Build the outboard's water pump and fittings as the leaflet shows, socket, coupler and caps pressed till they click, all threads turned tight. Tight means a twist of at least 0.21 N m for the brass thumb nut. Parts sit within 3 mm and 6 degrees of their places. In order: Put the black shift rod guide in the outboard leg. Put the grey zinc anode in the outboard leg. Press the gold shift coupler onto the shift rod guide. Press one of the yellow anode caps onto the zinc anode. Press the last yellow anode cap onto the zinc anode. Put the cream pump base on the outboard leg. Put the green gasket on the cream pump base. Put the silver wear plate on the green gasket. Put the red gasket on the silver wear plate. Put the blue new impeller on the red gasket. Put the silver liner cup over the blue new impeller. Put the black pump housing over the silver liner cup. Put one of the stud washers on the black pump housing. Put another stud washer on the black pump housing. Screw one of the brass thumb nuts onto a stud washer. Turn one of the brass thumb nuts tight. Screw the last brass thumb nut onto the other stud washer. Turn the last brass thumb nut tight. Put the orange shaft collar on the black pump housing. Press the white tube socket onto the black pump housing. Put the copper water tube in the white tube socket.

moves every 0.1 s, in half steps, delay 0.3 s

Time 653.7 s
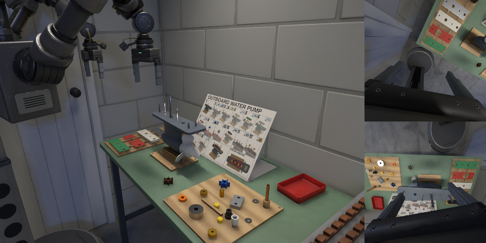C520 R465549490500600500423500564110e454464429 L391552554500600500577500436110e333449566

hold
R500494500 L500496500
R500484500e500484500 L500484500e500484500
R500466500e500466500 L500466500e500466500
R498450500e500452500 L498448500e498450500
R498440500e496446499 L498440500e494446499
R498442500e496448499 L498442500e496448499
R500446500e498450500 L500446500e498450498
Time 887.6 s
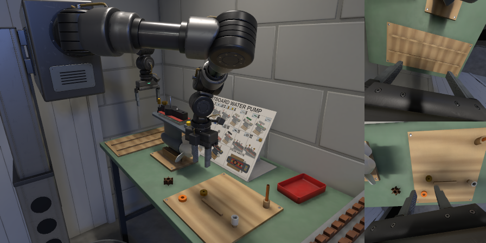C520 R515616443500600500574500433044e530509396 L450594577500600500419500442110e409491608

R501568496502472498500
R500548498500484498500
R500528500
R500512500
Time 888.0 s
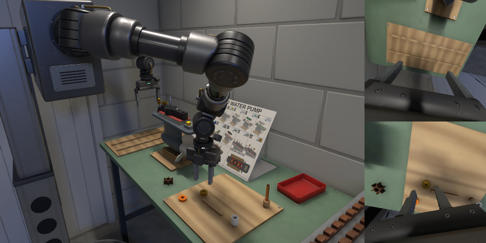C520 R515632441499600500589501455044e529520396 L450594577500600500419500442110e409491608

hold
hold
hold
R500500500
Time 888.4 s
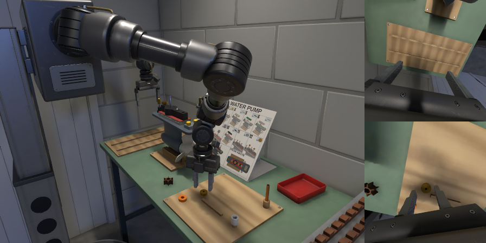C520 R516637441500600500591500459044e528525397 L450594577500600500419500442110e409491608

R500504500
R502508498
R502512498
R500512498
R498512500
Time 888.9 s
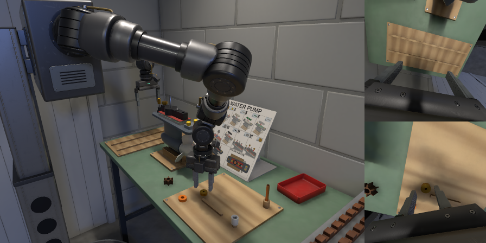C520 R516637441500600500591500459044e528525397 L450594577500600500419500442110e409491608

R500512500
R500514500
R500514500
R498512500
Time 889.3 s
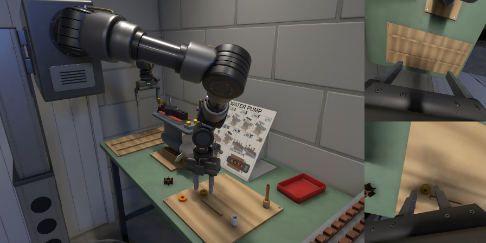C520 R516640440500600500591500459044e527527397 L450594577500600500419500442110e409491608

R500512500
hold
R500504500
hold
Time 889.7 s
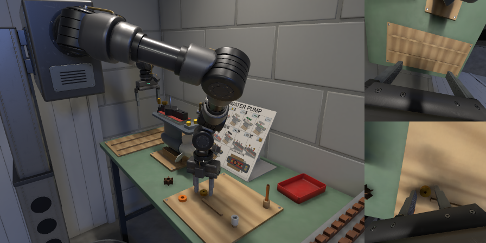C520 R516642441500600500591500459044e527529398 L450594577500600500419500442110e409491608

R500500500502500500474
hold
hold
hold
hold
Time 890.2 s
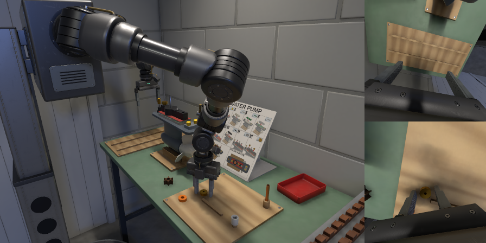C520 R516643441500600500591500459044e527529398 L450594577500600500419500442110e409491608

hold
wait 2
R498490500
R498476500
R500456500
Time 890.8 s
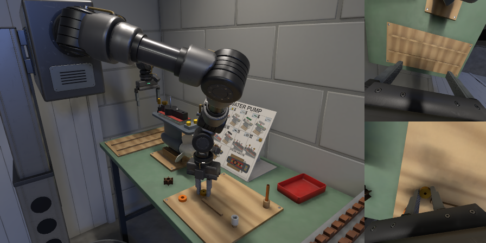C520 R516643441500600501591500459026e527529397 L450594577500600500419500442110e409491608

R500442500498498500500
R500434502498488500500
R499436504500474500500
R497436507500464500500
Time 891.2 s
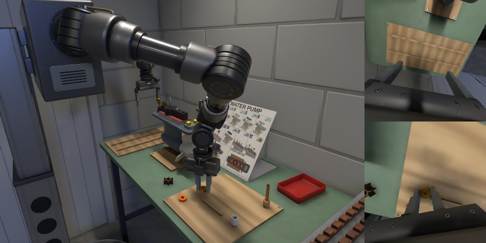C520 R516638440500600501591500459026e527527396 L450594577500600500419500442110e409491608

R495434509500460500500
R494432513498460502500e510452508
R493434519498458502500e511450516
R492436524498458500500
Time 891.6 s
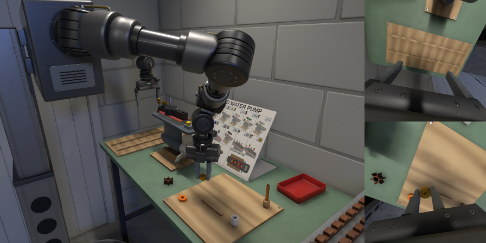C520 R516626441500600501597500475026e528519394 L450594577500600500419500442110e409491608

R490436526500458500500
R489438528500458500500
R487440533500458500500
R486442537500458500500
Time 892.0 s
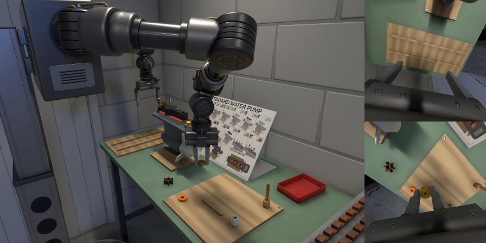C520 R514613445500600500600500502026e530510396 L450594577500600500419500442110e409491608

R485444539498458500500
R485446541498458500500
R483448544500458500500
R484450546500458500500e502456548
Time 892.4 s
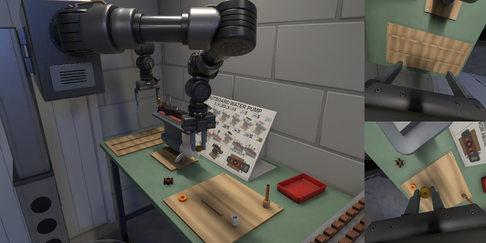C520 R512602451500600500596500529026e531503401 L450594577500600500419500442110e409491608

R482452546500458500500
R482454550500458500500
R480458550500458500500
R481458552500458500500
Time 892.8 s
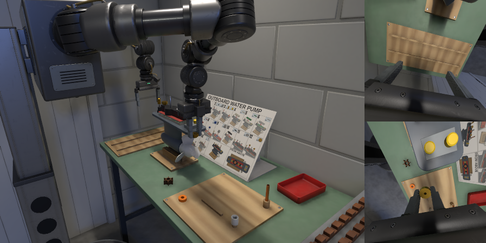C520 R509591460500600500582500557026e532493412 L450594577500600500419500442110e409491608

R481460552500458500500
R479462554500458500500
R480464556500458500500
R480466558500460500500
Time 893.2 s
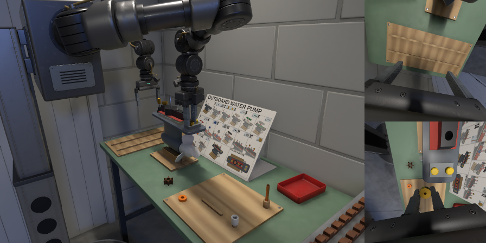C520 R505584469500600500566500575026e532489420 L450594577500600500419500442110e409491608

R480468558500460500500
R478472559500458500500e482472558
R478474559500458502500e480472556
R476478561500458500500
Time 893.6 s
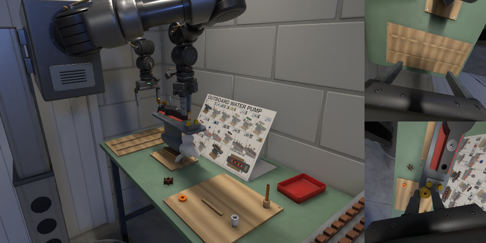C520 R502577479500600500543500590026e530483431 L450594577500600500419500442110e409491608

R477480563500458500500
R475488563500458500500
R477496563502458500500
R480510558502460500500
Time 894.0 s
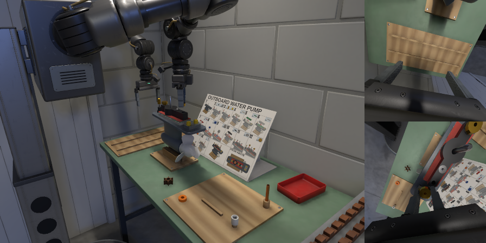C520 R497573491500600500517500599026e526478442 L450594577500600500419500442110e409491608

R482522548500464500500
R489528528500474500500
R494524513500484500500
R500514502
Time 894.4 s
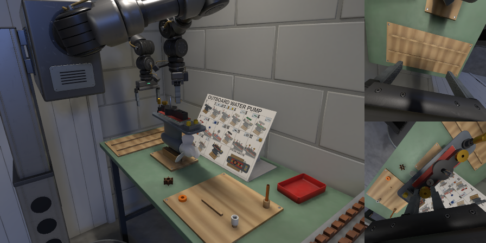C520 R493573502500600500490500599026e522478453 L450594577500600500419500442110e409491608

hold
hold
R500500498
hold
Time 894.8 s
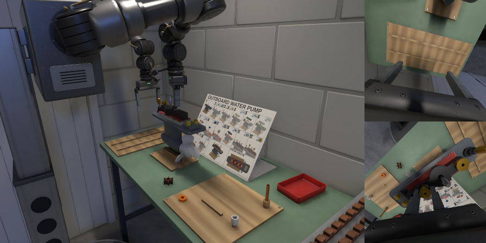C520 R492577505500600500480500598026e520481458 L450594577500600500419500442110e409491608

R500502500
R500504500
R498508500
R498510498
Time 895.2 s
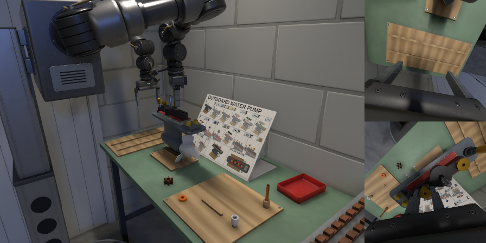C520 R492577505500600500480500598026e520481458 L450594577500600500419500442110e409491608

R500512498
R500512500
R500510500
hold
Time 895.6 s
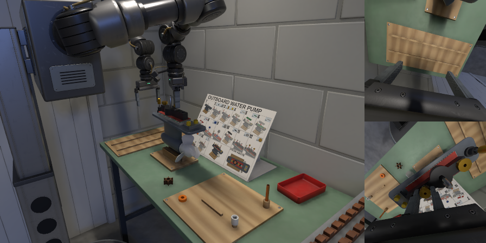C520 R492578505500600500480500598026e520482458 L450594577500600500419500442110e409491608

hold
hold
R500504498500544500500
R500504498500588500500
R500504498500616500500
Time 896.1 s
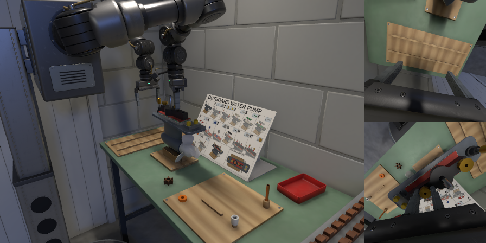C520 R492579505500600500480500598026e520483458 L450594577500600500419500442110e409491608

R500504498500620500500e506518497
R500504498500622500500e500500500
R500504498500622500500e500494500
R500504498500622500500
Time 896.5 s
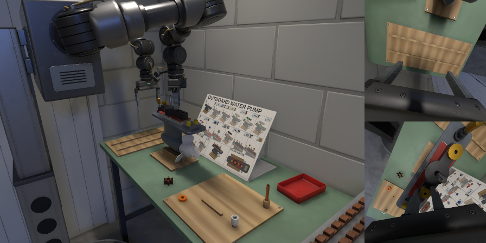C520 R492579505500600500523500597026e521485458 L450594577500600500419500442110e409491608

R500504498500622500500e504510497
R500504498500622500500e504510497
R500504498500622500500e500496500
R500504498500622500500e500498500
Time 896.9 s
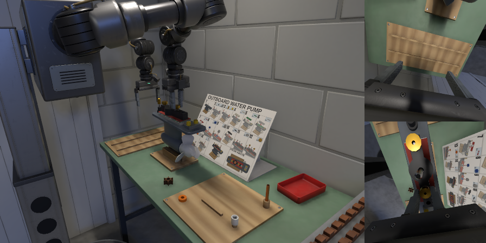C520 R492580505500600500585500552026e521485458 L450594577500600500419500442110e409491608

R500504498500622500500
R500504498500622500500e504512497
R500504498500622502500e498496500
R500504498500622500500e498494502
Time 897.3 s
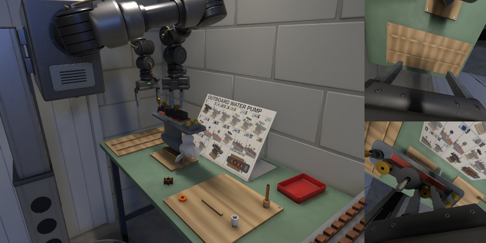C520 R492580505500600500597500476026e521485458 L450594577500600500419500442110e409491608

R500504498500622500500
R500504498500624500500e504510497
R500504498500624502500e496496503
R500504498500622502500e496492503
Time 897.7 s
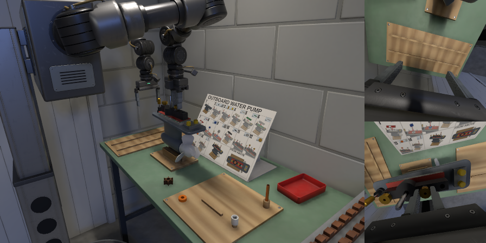C520 R492580505500600500552500415026e521485458 L450594577500600500419500442110e409491608

R500504498500622500500
R500504498500622500500
R500504500500622502500e500504500
R500504500500624502500e496494503
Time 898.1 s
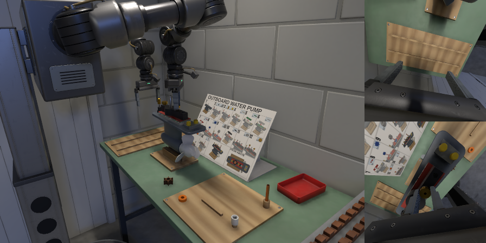C520 R492580505500600500475500403026e521485458 L450594577500600500419500442110e409491608

R500504500500622500500
R500504498500622500500
R500504498500622500500e506518497
R500504498500622502500e500506500
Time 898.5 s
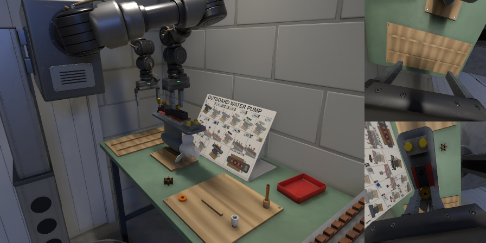C520 R492580505500600500414500449026e521485458 L450594577500600500419500442110e409491608

R500504498500614502500e496492503
R500504500500580500500
R500504500500538500500
hold
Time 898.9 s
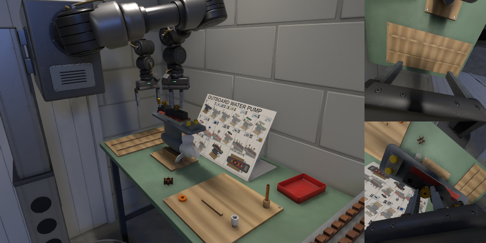C520 R492580505500600500403500524026e522487457 L450594577500600500419500442110e409491608

hold
hold
R500500500
hold
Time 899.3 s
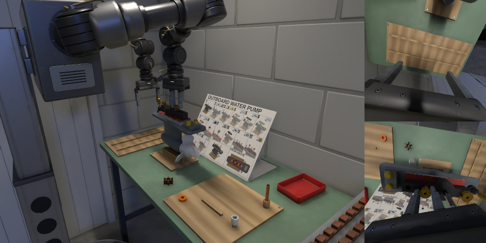C520 R492580505500600500417500556026e521486458 L450594577500600500419500442110e409491608

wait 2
R500502500500496500510
R500504500500484500509
R500504498500448500500
R500502500500408500500
R500500500500384500500e494482503
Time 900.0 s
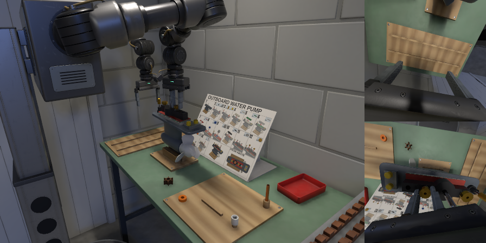C520 R492580505500600500417501556026e521486458 L450594577500600500419500442110e409491608

R498500500500376500500
R498500500500376500500
R498500500500376500500e494480503
R502500500500374500500
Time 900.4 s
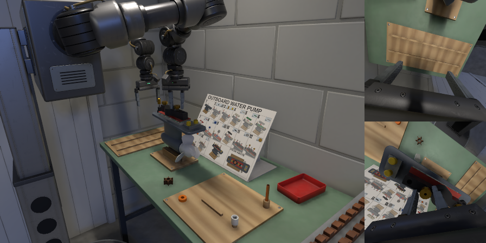C520 R492580505500600500400500510035e521484458 L450594577500600500419500442110e409491608

R500498498500374500500
R500500498500376500500
R500498500500378500500e493482505
R500500500500376500500
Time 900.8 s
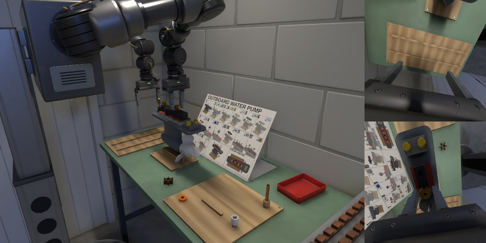C520 R492580505500600500425500434035e519481459 L450594577500600500419500442110e409491608

R500500500502376500500e487474508
R498500500502376500500
R500498500502376500500
R500500500500374500500
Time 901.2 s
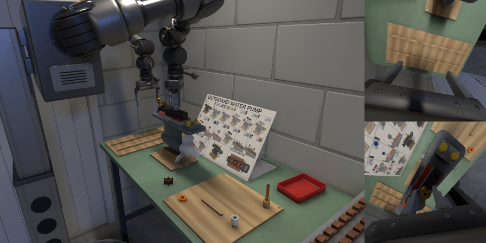C520 R492580505500600500495500400035e518478460 L450594577500600500419500442110e409491608

R500500500500376498500
R500500500500376498500e489480508
R498500500500376500500
R500500498500376500500
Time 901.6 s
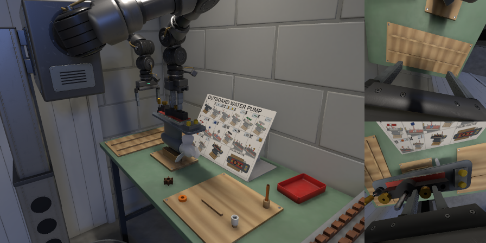C520 R492580505499600500569501428035e516474461 L450594577500600500419500442110e409491608

R500498500500376500500e489482506
R502498498500376500500e496494501
R500500500500374500500
R500500500500376500500
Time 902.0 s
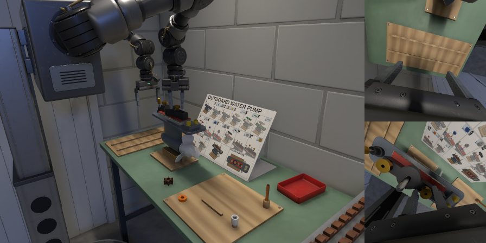C520 R492580505500600500600500501035e514471463 L450594577500600500419500442110e409491608

R500500500500376500500e500498500
R500500500500376500500e504504497
R500500500500376500500
R500500500500374500500
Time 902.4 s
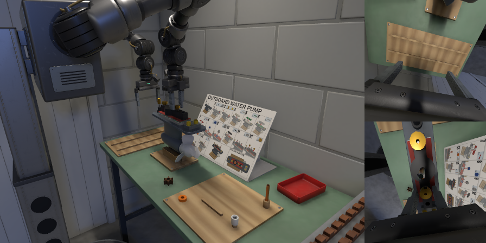C520 R492580505500600500569500573035e513470463 L450594577500600500419500442110e409491608

R500500500500382500483
R500500500500416500500
R500500500500458500500
R500500500500492500500
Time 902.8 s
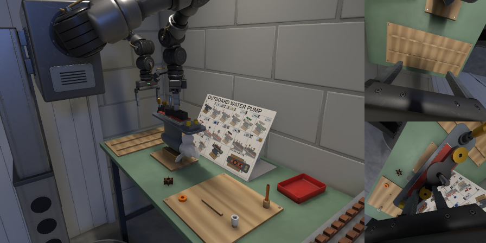C520 R492580505500600500494500600035e513469464 L450594577500600500419500442110e409491608

R500500500500516500500
R500500500500554500500
R500500500500594500500e509510494
R500500500500618500500
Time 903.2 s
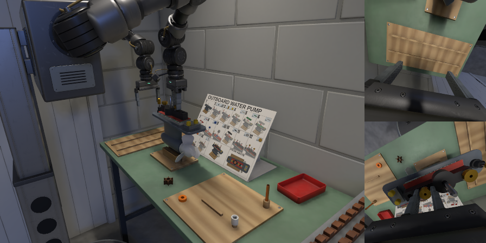C520 R492580505500600500458500591027e512468464 L450594577500600500419500442110e409491608

R500500500500626500500
R500500500500624500500
R500500498500624500500e511516492
R500500498500624500500
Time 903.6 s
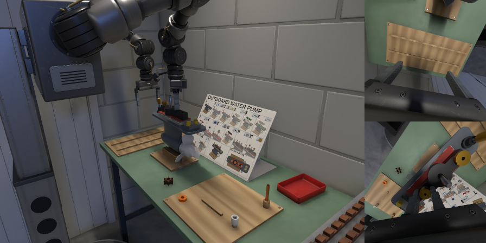C520 R492580505500600500507500600027e513470463 L450594577500600500419500442110e409491608

R500500498500624500500
R500500498500626500500
R500500498500626502500e509514492
R500500498500626502500
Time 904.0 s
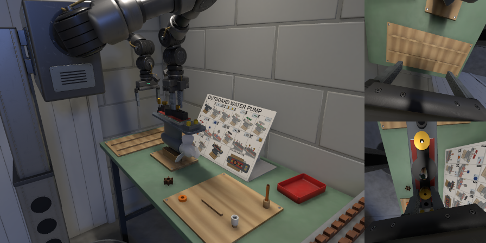C520 R492580505500600500583500556027e516474461 L450594577500600500419500442110e409491608

R500500498500626500500
R498500498500626500500
R498500498500624500500
R498500498500626500500
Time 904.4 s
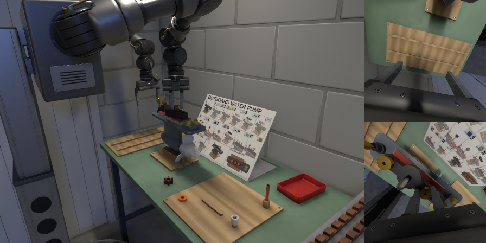C520 R492580505500600500599500488027e517477460 L450594577500600500419500442110e409491608

R498500498500624500500e507516495
R498500498500626502500
R498500498500624502500
R498500498500626502500e507518495
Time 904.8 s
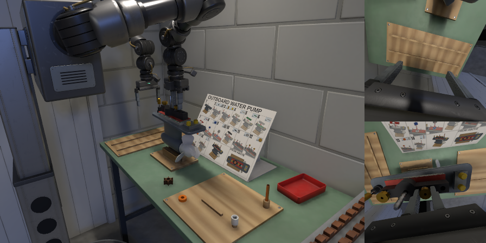C520 R492581505500600500559500419027e519481459 L450594577500600500419500442110e409491608

R498500498500624500500
R498500498500626500500
R498500500500626500500e504514497
R498500500500624500500e500498500
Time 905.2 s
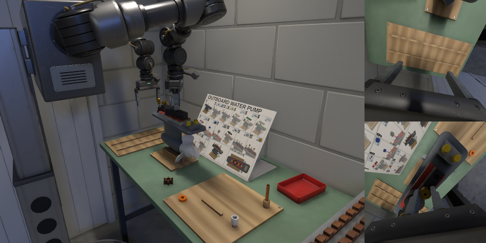C520 R492581505500600500472500404027e521485458 L450594577500600500419500442110e409491608

R498500500500624500500e498492502
R498500500500624500500
R500500500500624500500e504508497
R500500500500626502500
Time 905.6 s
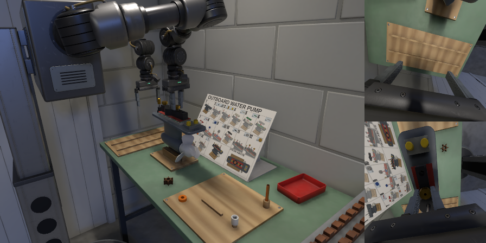C520 R492581505500600500416500446027e521486458 L450594577500600500419500442110e409491608

R500500500500620500500
R500500500500580500500
R500500500500538500500
hold
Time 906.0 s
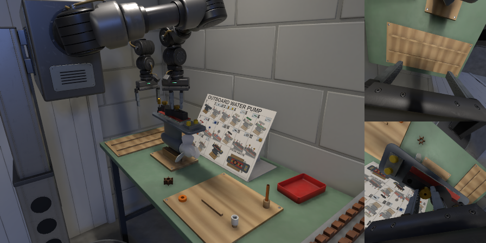C520 R492581505500600500403500524027e521487458 L450594577500600500419500442110e409491608

hold
hold
R500500500500496500510
R500500500500484500508e502494498
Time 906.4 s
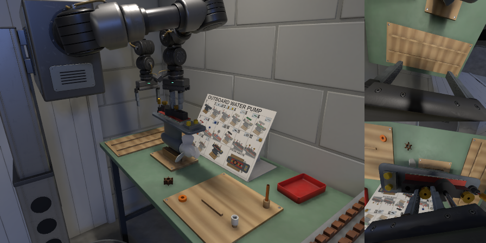C520 R492581505500600499418501557027e522489458 L450594577500600500419500442110e409491608

R500500500500448500500
R500500500500408500500e498484500
R498500500500382500500
R500498498500376500500e496480501
R498498500500376500500
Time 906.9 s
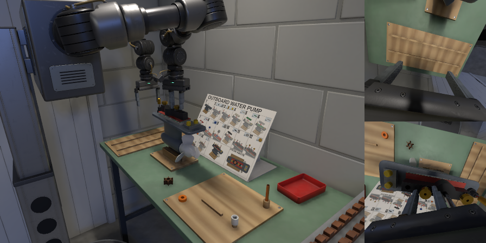C520 R492581505500600500411501546035e522488458 L450594577500600500419500442110e409491608

R500500498500378500500e494478503
R500500500500376500500
R502500500500374500500
R500500500500374500500
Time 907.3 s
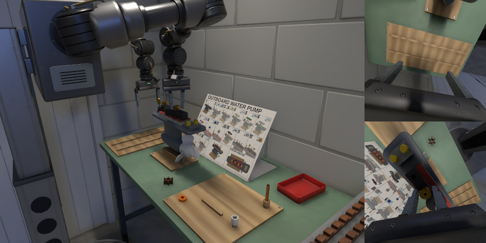C520 R492581505500600500405500470035e521485458 L450594577500600500419500442110e409491608

R500500500502376500500e492480503
R498498500502376500500
R500498498500376500500
R498498498500376500500
